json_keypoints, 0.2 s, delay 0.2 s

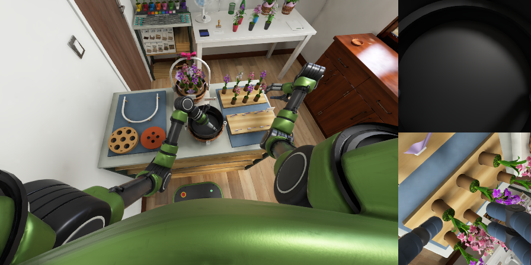R 612 -512 183, 48 44 -76, 32 72 62, 46, tips 0 -32 145, 12 31 147, -12 31 147. L 503 -98 106, 26 -27 -93, -72 -70 0, 126, tips 0 79 144, 12 -76 146, -12 -76 145. Base. Camera 97 -10 804, 44 -6 -89, -13 -99 0
{"right": {"points": [555.0, -565.3, 273.7, 601.7, -535.9, 162.2, 622.6, -488.5, 202.9], "thumb": [0.0, -32.0, 145.4], "index": [11.5, 30.9, 146.7], "middle": [-11.5, 31.1, 146.6]}, "left": {"points": [471.4, -65.5, 217.2, 450.8, -148.8, 106.0, 555.4, -46.9, 106.1], "thumb": [0.0, 78.7, 143.8], "index": [11.5, -75.6, 145.6], "middle": [-11.5, -76.0, 145.1]}, "base": [0.0, 0.0, 0.000]}

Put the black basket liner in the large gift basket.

{"right": {"points": [555.0, -565.3, 273.8, 601.5, -536.0, 162.1, 622.6, -488.4, 203.1], "thumb": [0.0, -32.2, 145.9], "index": [11.5, 31.2, 146.8], "middle": [-11.5, 31.0, 146.6]}, "left": {"points": [479.5, -72.1, 209.9, 452.7, -150.5, 96.4, 558.2, -49.5, 95.7], "thumb": [0.0, 110.3, 119.8], "index": [11.5, -102.9, 128.2], "middle": [-11.5, -103.2, 127.8]}, "base": [0.1, -0.1, 0.000]}
